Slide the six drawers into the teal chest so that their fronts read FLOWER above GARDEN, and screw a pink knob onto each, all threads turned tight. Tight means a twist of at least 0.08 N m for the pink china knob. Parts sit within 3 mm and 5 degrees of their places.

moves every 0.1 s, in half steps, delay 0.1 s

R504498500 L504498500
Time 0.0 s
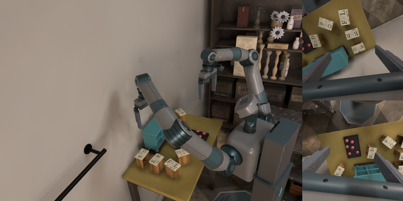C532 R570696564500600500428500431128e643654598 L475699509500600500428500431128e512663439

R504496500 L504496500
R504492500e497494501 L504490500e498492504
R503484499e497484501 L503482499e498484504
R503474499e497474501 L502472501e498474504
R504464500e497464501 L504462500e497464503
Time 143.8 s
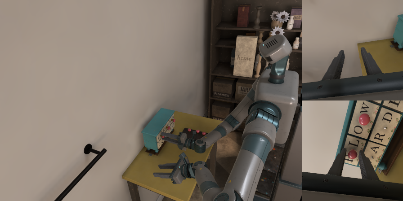C532 R490760547412500548523588541037e615758569 L481741456421543544549500587048e545672352

R502498501641500426500
R501498503641500424500
R502498501641500424500e452462539
R502498501641500424500
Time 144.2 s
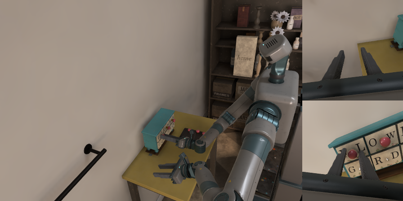C532 R490760547412500548546530584037e608753575 L481741456421543544549500587048e545672352

R502498501641498424500
R504498502641500424500
R504498502641500424500e447448530
R504498502641500424500
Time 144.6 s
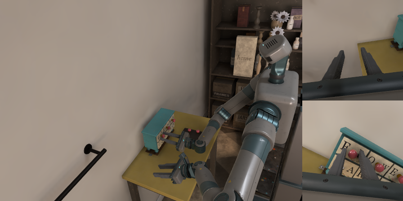C532 R490760547412500548540445573037e601746581 L481741456421543544549500587048e545672352

R501496503635500428500
R501498503597500447500
R502498501547500474481
R502498501478500511500
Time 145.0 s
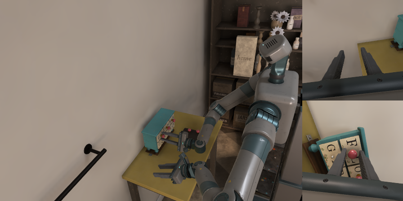C532 R490760547412500548515405527025e594739584 L481741456421543544549500587048e545672352

R502498501420500543500e528530485
R502498501382500562500
R502498501365500572500
R502498501361500575492
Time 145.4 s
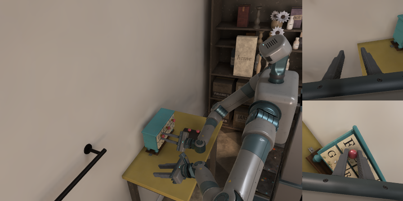C532 R490760547412500548537437569025e600745581 L481741456421543544549500587048e545672352

R502498501359500576500e548546468
R501498503359500576500
R501496503359500576500
R501498503359500576500e542536461
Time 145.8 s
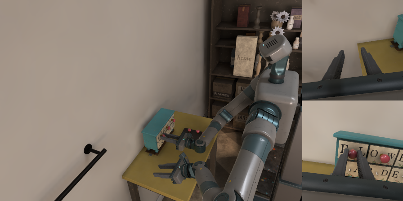C532 R490760547412500548547521586025e608752576 L481741456421543544549500587048e545672352

R501498503359502574500
R501498503359502574500
R501498503359500576500e535528456
R501498503359500576500
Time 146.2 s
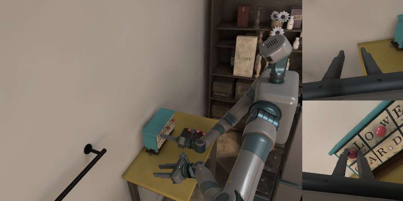C532 R490760547412500548517594531025e615758569 L481741456421543544549500587048e545672352

R501498503357500575500
R501498503358500574500e529520456
R501498503358500574500
R501498503359500574500e524516458
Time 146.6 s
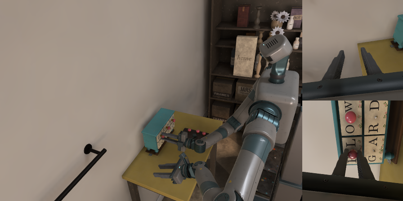C532 R490760547412500548480591465025e620761562 L481741456421543544549500587048e545672353

R501498503365500572500
R501498503401500552500
hold
hold
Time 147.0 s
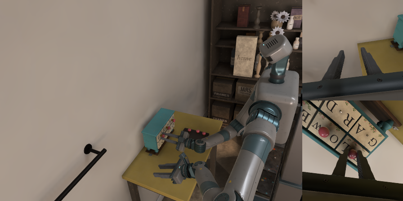C532 R490760547412500548457544421025e623763556 L481741456421543544549500587048e545672353

R501500503492500503500
hold
hold
hold
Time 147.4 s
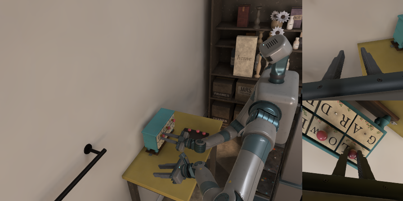C532 R490760547412500548456542420025e623764556 L481741456421543544549500587048e545672353

R502500501545500475512e487494516
R504498502589500452500
R504498502624500434500
R504498500635500428500e469480544
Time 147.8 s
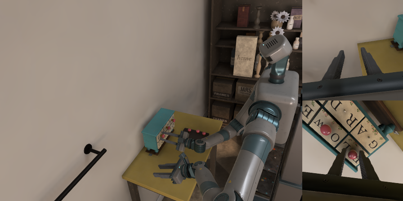C532 R490760547412500548468575442037e622763559 L481741456421543544549500587048e545672353

R504498500639500425500
R503498499641500426500
R502498501641500424500e461474542
R502498501641500424500
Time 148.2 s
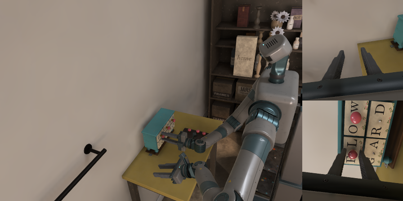C532 R490760547412500548507599513037e617759566 L481741456421543544549500587048e545672353

R502498501641500424500
R504498502641500426500e457466541
R504498502641500426500
R504498502643500425500
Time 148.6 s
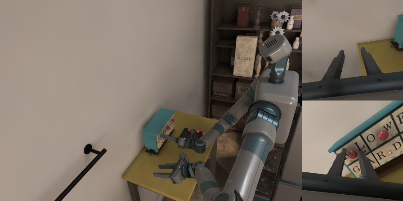C532 R490760547412500548541550576037e610754573 L481741456421543544549500587048e545672353

R502498501641500424500e450458538
R502498501641500424500
R502496501641500424500
R504498502641500424500
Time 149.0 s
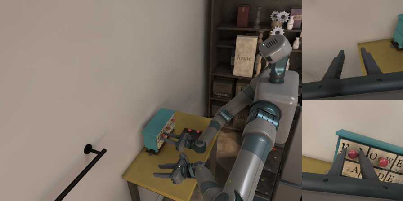C532 R490760547412500548543454578037e603748579 L481741456421543544549500587048e545672352

R504498502641500424500e446446527
R503498503633500429500
R501496503597500447500
R501498503547500474481
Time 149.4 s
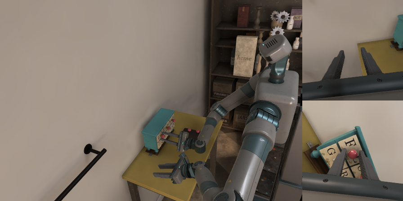C532 R490760547412499548518407532037e595740583 L481741456421543544549500587048e545672352

R502498501478500511500
R502498501421500541500
R502498501382500562500e543544479
R501498503365500572500
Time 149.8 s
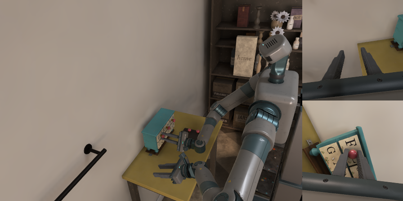C532 R490760547412500548530422555025e598743582 L481741456421543544549500587048e545672352

R501498503361500575492
R501498503359500576500
R501498503359500576500e545542464
R501498503359500576500
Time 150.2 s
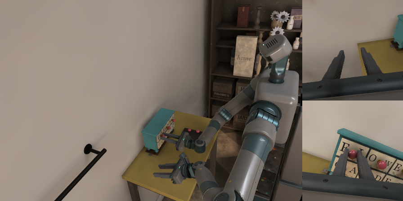C532 R490760547412500548548510587025e606751577 L481741456421543544549500587048e545672352

R501498503359500574500
R501498503359500574500e538532459
R501498503359500576500
R501498503359502576500e533528457
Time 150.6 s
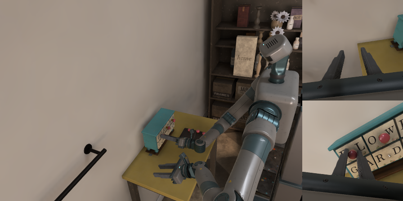C532 R489760547412500548530577556025e613756571 L481741456421543544549500587048e545672353

R501498503359502576500
R501498503359500574500
R501498503357500575500e529520456
R501498503357500575500
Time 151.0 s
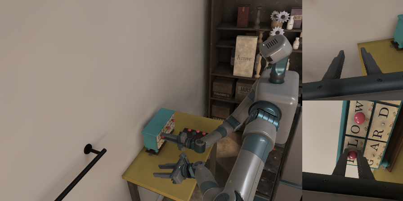C532 R489760547412500548485595474025e619761563 L481741456421543544549500587048e545672353

R501498503357500575500
R501498503365500570500e522514457
R501498503402500551500
R501498503451500525512
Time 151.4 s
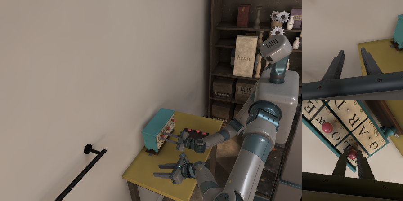C532 R489760547412500548459552425025e623763557 L481741456421543544549500587048e545672353

R502498501520500489500
R504500500578500458500e483490526
R505498498616500437500
R504498500635500430500
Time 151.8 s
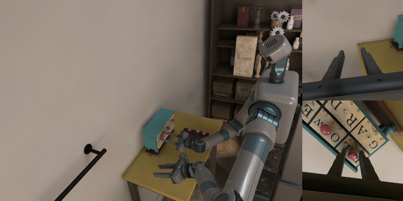C532 R489760547412500548472581449037e621762559 L481741456421543544549500587048e545672353

R504498502641500426500e467480543
R504498502641500424500
R502498501641500424500e462474545
R502498501641500424500
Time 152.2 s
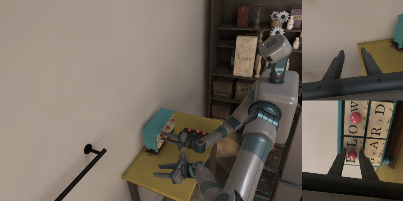C532 R490760547412500548507599514037e617759566 L481741456421543544549500587048e545672353

R502498501641500426500
R504498502641500426500e457468541
R504498502641500424500
R503498503641500424500
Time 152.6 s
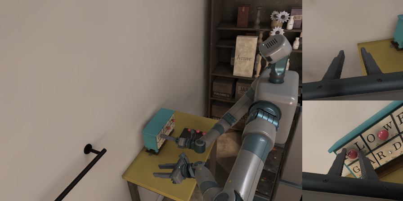C532 R490760547412500548541550576037e611754573 L481741456421543544549500587048e545672352

R502498501641500424500e450458538
R502498501641500424500
R502496501641500424500
R504498502641500424500
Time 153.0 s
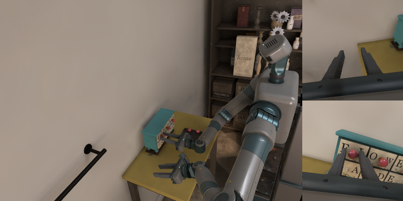C532 R490760547412500548545464582037e603748579 L481741456421543544549500587048e545672352

R504496502641500426500e446446527
R503498503633500429500
R503498503597500447500
R501498503556500469500
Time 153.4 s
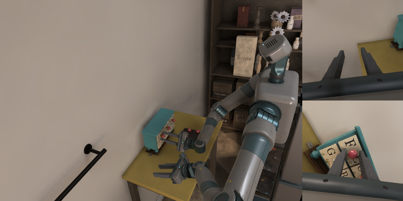C532 R490760547412500548518407533037e595740583 L481741456421543544549500587048e545672352

hold
hold
hold
hold
